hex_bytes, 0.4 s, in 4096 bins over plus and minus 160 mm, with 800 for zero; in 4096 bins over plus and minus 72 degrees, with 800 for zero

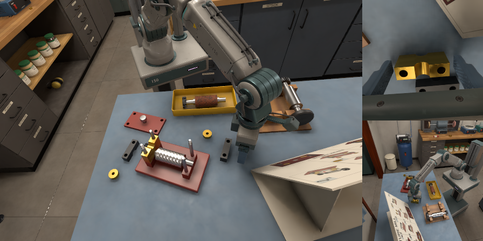R 126 521 306, -1 100 -1, -37 -1 -93, 91. Camera 548, -10 77 63, 99 12 0

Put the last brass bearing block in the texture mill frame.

7ED80B7A5800800800698
